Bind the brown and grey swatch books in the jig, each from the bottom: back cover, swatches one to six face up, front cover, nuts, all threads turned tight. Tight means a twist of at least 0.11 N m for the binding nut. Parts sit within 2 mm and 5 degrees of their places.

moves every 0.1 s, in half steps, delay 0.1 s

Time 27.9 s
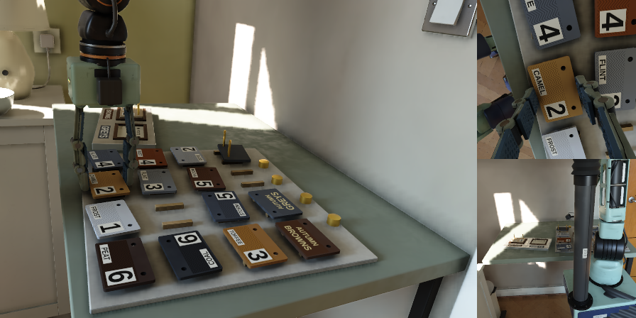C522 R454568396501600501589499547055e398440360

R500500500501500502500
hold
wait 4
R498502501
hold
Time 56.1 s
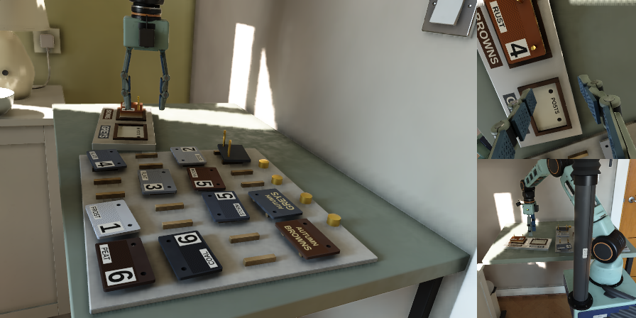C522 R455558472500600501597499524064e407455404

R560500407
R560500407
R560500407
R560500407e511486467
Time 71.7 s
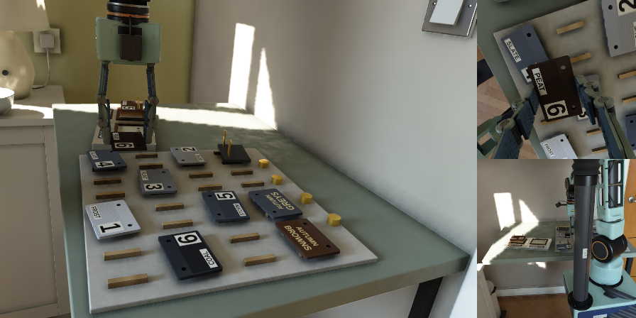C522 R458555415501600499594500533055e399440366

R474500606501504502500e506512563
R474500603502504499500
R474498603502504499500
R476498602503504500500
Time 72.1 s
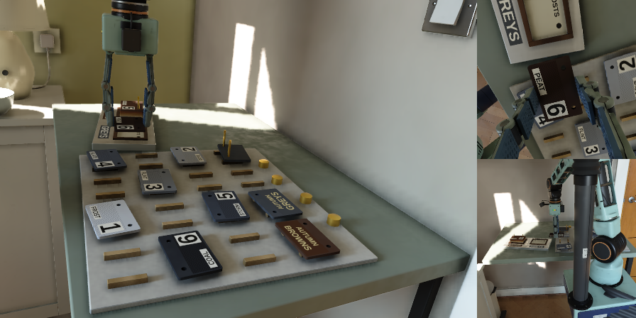C522 R452555439500600499595500530055e401443380

R476500604503504500500
R474500606502504499500
R474500606502504499500
R474500606503504500500
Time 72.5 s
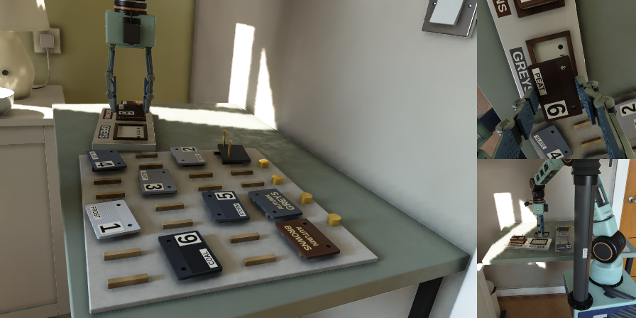C522 R447555462501600499596499527055e403449394

R476500604503504500500
R474500603e496548569
R476500599502502499500
R480502582
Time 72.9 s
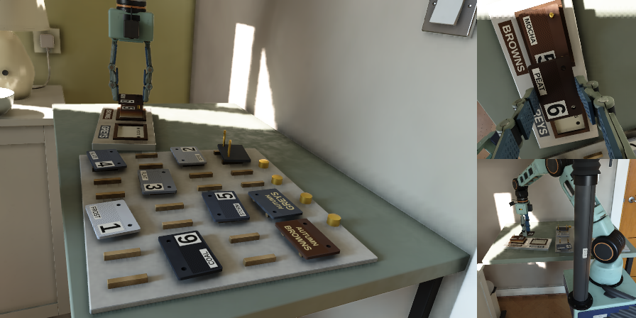C522 R441555488501600500597499524055e403462413

R487504558
R493504529
R498504510
R500504500501500502500
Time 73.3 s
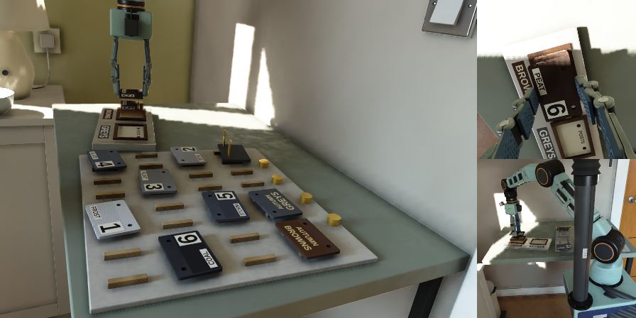C522 R438556498501600500597499524055e403467419

R502504499
R502504499
R502504499
R500502500
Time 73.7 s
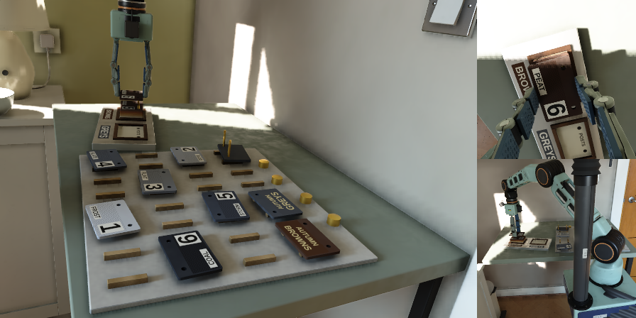C522 R438557498500600500597500524055e404467419

hold
hold
hold
R500502500502500499500
R500506500503500497500
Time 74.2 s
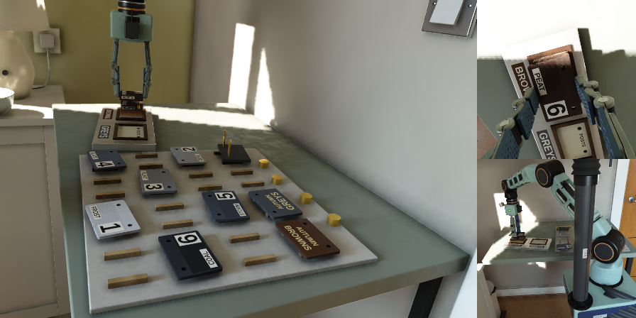C522 R438557498501600501597499524055e403467418

R500508500
R500510500
R500512500
R500512500
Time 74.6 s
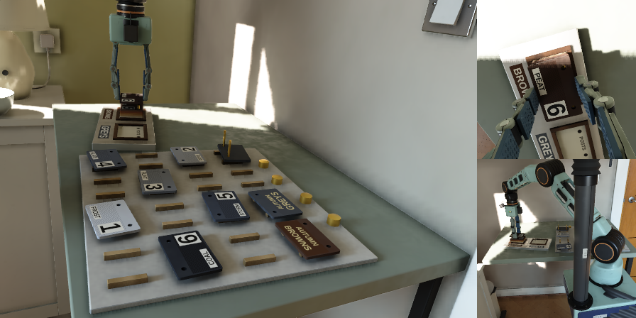C522 R438559498502600502597498524055e403466418

R501510502
R500512500
R500512500
R500510500498500501500
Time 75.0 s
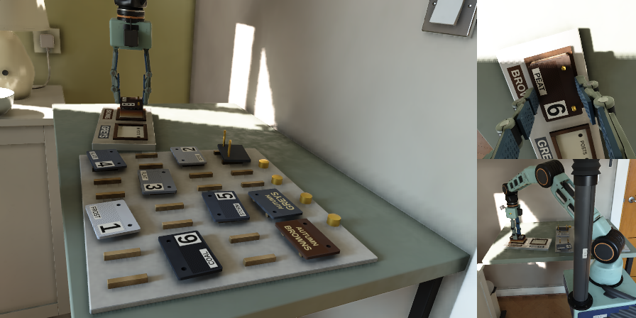C522 R438562498501600502597498524055e403467419

R500506500
hold
hold
R500502500500500500510
R500502500500500500509
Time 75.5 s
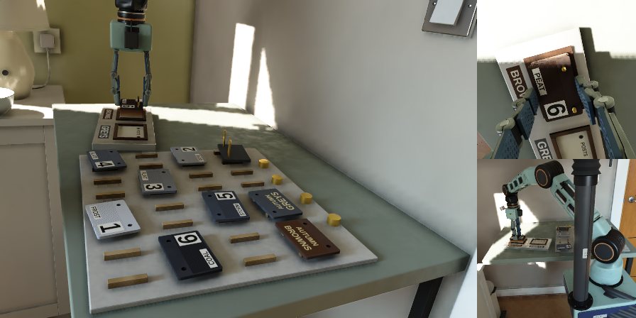C522 R438562498501600501597499524055e404468420

hold
hold
R502492499
R503474495
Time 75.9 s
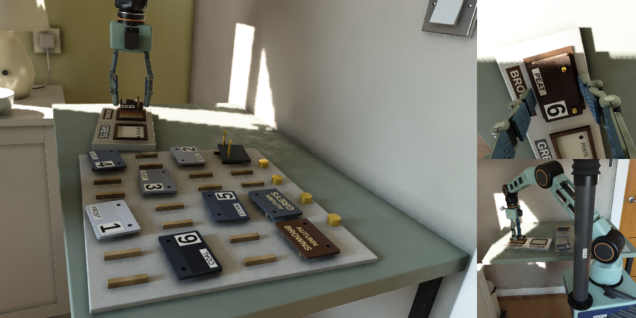C522 R438563498501600501597499524064e404468420

R514462480
R538470449
R559484424
R565492413498498501500
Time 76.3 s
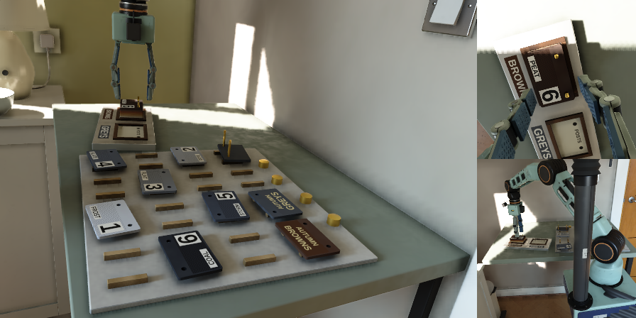C522 R442557493501600501597499524064e404463415

R564496412e512468456
R565500413500496500500
R565500413500496500500
R566500410497496500500
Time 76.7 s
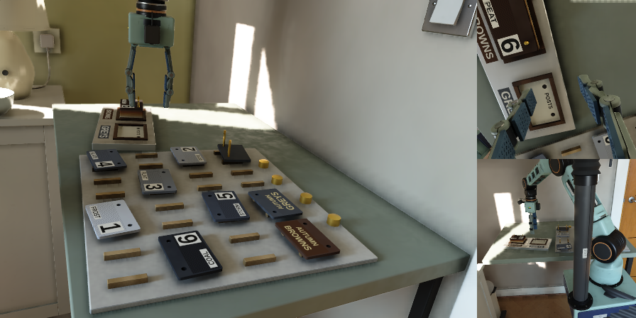C522 R456556474501600501597499526064e408456404

R565500413497496500500
R565500413500496500500
R564500414500496500500
R565500413499496498500
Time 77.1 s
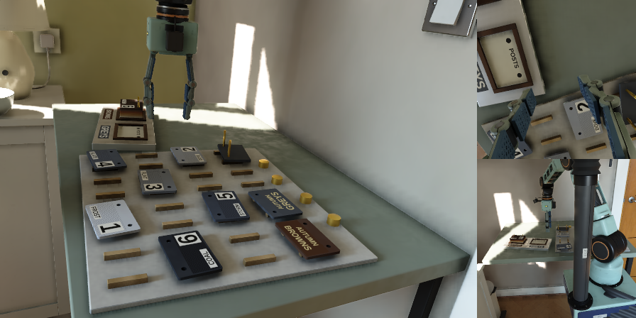C522 R471556454500600501596499529064e413452395

R565500413499496498500
R565500413498496501500
R567500412e521500482
R565502413500496500500
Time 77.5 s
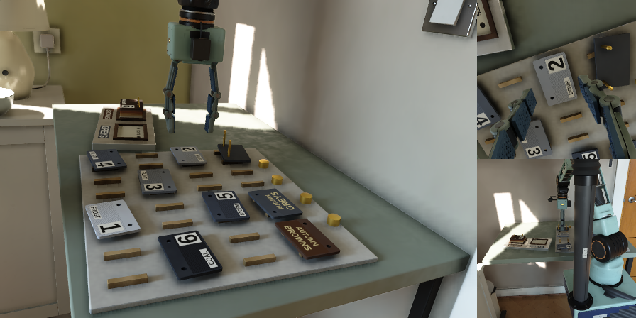C522 R485556434500600501595500532064e417450388

R564500414499496498500
R567500412499496498500
R565500413499496498500
R565500413500496500500
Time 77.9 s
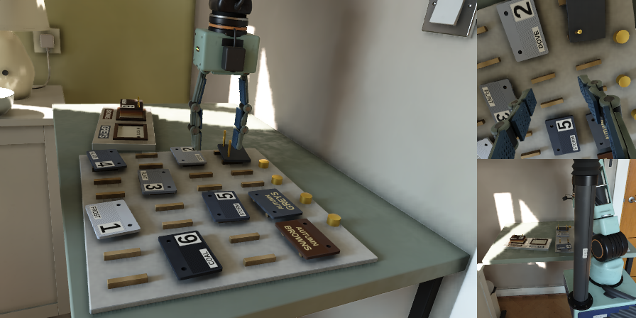C522 R499556415500600501594500535064e423451384

R565500416500496500500
R567500415499496498500
R567500412
R567502412499498498500e546524487
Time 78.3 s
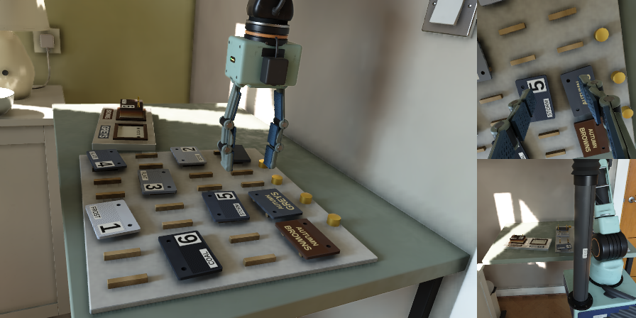C522 R513556396500600501593500538064e432453380

R565508413500496500500
R565516416
R557524425
R540530451
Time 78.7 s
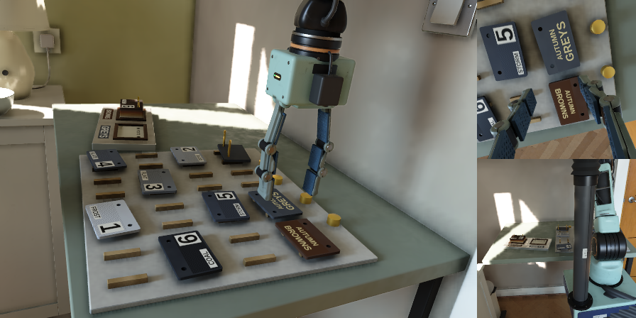C522 R528557376499600500592501540064e444460375

R522528473
R508516491
R502504499
hold
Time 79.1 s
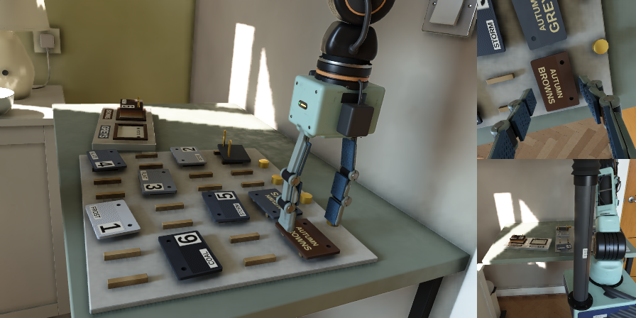C522 R533563368499600501592500540064e450464372

hold
R498514501499500498500
R498528501
R500530503
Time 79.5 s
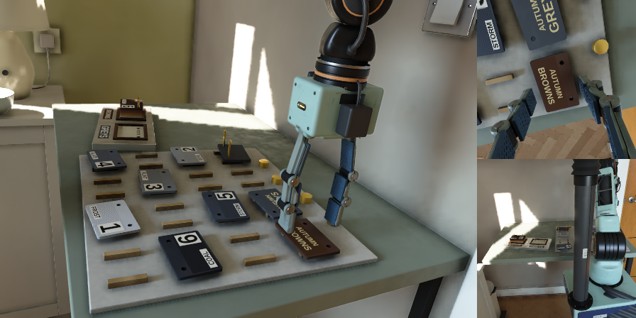C522 R533565369500600500592500540064e450464373

R500522500
R500510500
hold
hold
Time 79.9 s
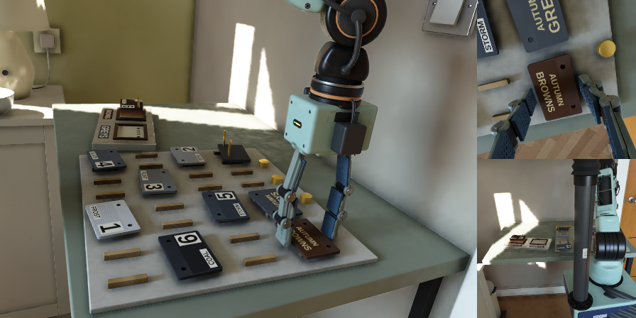C522 R533569369500600500592500540064e451465373

R500500500500500500485
hold
hold
hold
hold
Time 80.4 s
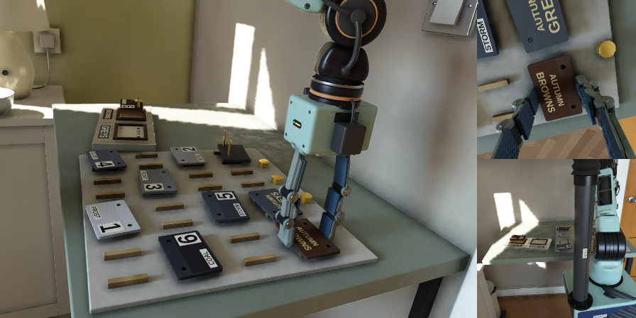C522 R533569369500600500592500540055e451465373

R500500500500500500493
R498488501500500500504
R497468503
R486448517
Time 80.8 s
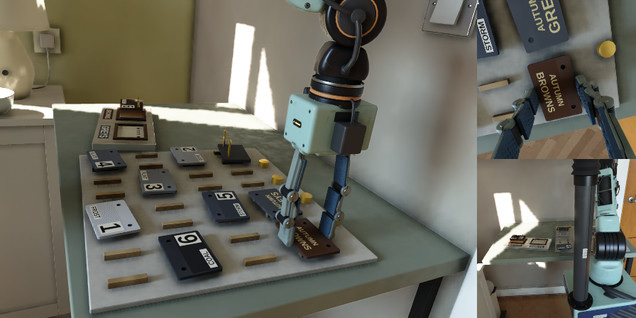C522 R533567369500600500592500540055e450464373

R470438541
R452446564e447464524
R440472577498502501500
R435492587500504503500
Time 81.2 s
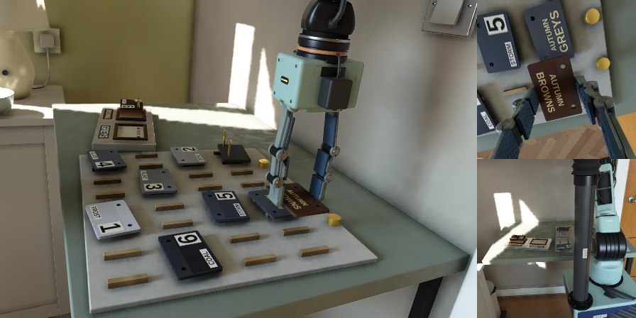C522 R527556377501600500592499540055e442458376

R433498588501504502500
R435500587501504502500
R435500587
R435500587500504500500
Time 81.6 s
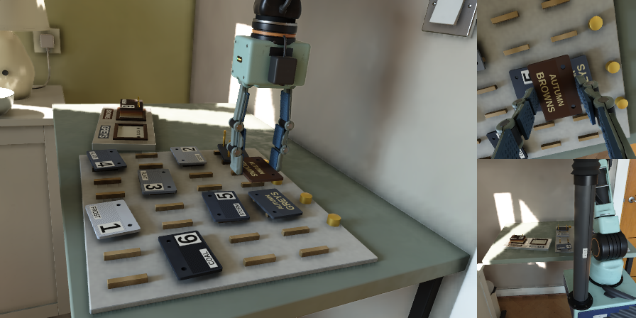C522 R511555399500600500593500536055e429452381

R433500585500504500500
R433500588501504502500e464494523
R435500587501504502500
R433500588
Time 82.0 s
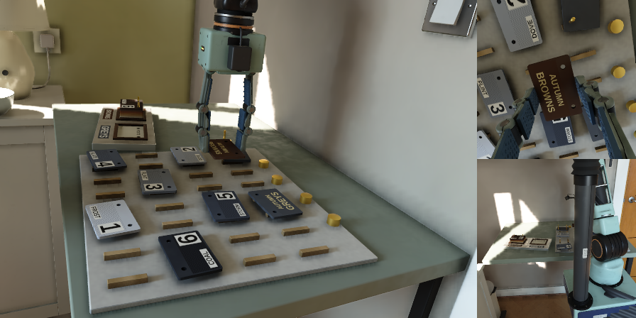C522 R498555416501600500594499534055e422450384

R435500587500504500500
R434500590501504502500
R435500587501504502500
R435500587501504502500
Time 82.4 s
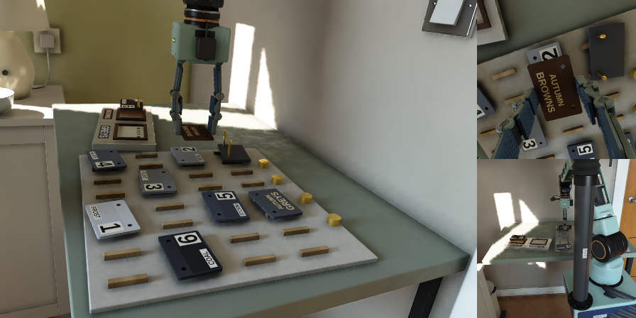C522 R482555438501600500595499531055e415450391

R435500587500504500500
R435500587500504500500e476512536
R435500587e475514539
R434500590501504502500
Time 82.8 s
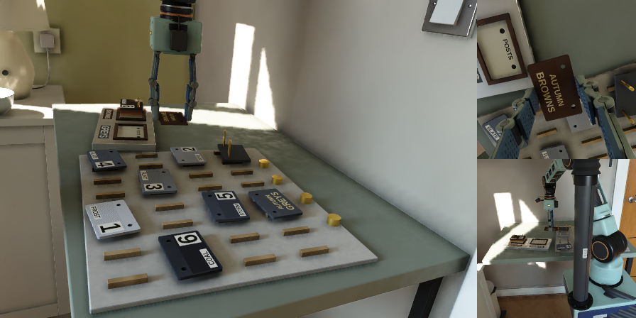C522 R468555458501600500596499528055e410453398

R436500588
R435500587502504499500
R433500588502504499500
R435500587
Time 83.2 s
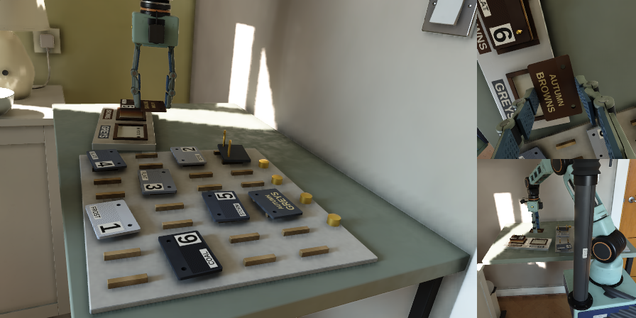C522 R454555477501600500597499525055e407458408

R436500588501502502500
R444502576
R457504557
R474504535
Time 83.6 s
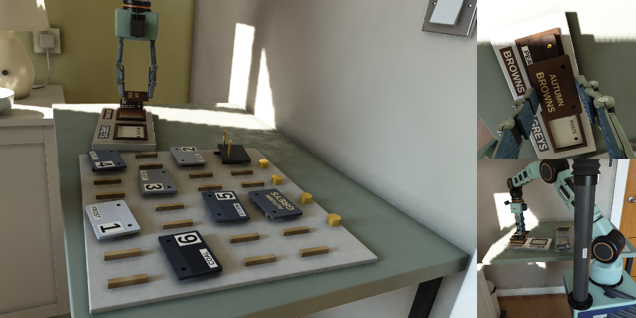C522 R441555495501600500597499524055e404465417

R489504515
R498506501
R502506499e493502504
R502504499e493502504
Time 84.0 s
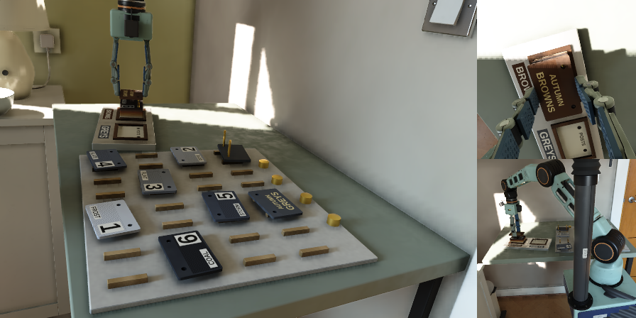C522 R438556498500600501597499524055e404466418

R500504500
hold
hold
hold
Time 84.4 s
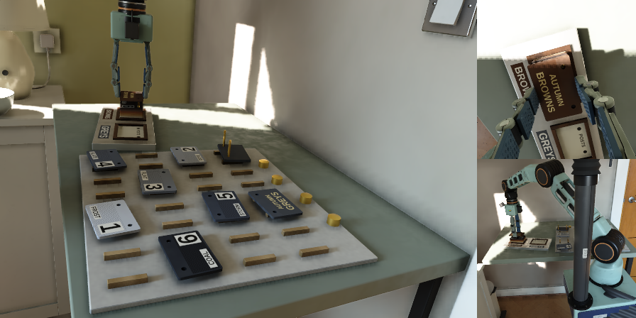C522 R438557498500600501597499524055e403467419

hold
R500502500499500498500
R500506500
R500510500
R500510500
R500510500
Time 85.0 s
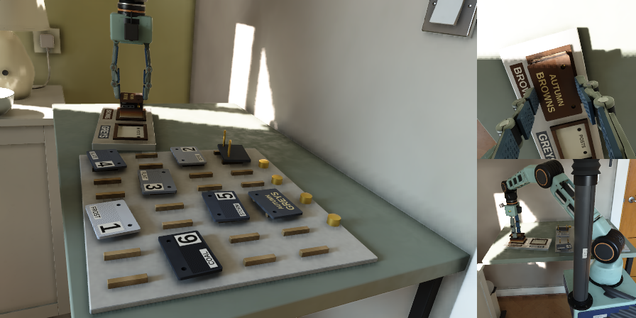C522 R438558498501600500597499524055e403467419

R500510500
R500510500
R500510500
R500508500
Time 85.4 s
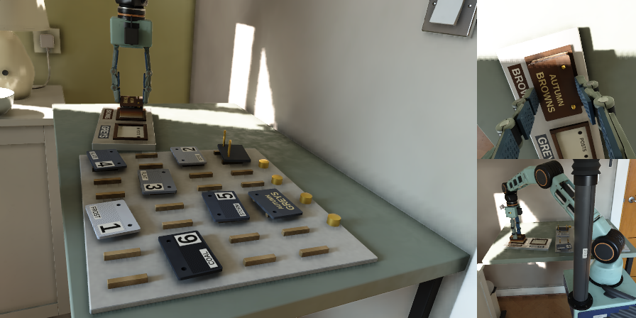C522 R438561498501600500597499524055e403468420

hold
hold
hold
R500500500500500500510
R500500500500500500509
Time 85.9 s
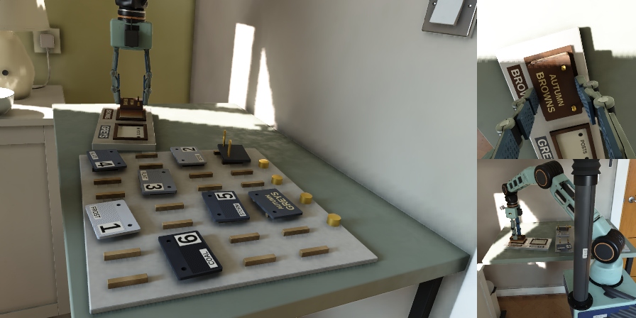C522 R438561498501600500597499524055e403468420

hold
hold
R502494499
R503476497
